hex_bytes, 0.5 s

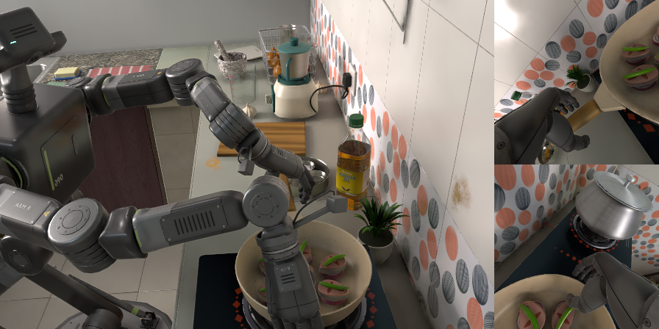R 65 645 523, 23 95 22, 7 21 -98, 36, tips 15 21 124, 21 72 125, 4 72 125, -13 73 122, -28 74 110. L 43 643 850, -1 99 11, -100 0 -7, 59, tips 15 -10 125, 21 -84 126, 4 -84 125, -13 -85 122, -27 -86 109. Base. Camera 1631, -4 54 84, 100 7 0

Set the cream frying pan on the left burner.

7BE7A84FF8008008009F280080080080080080080080080080080080080080080075E8EF536800800800628800800800800800800800800800800800800800800800800800800
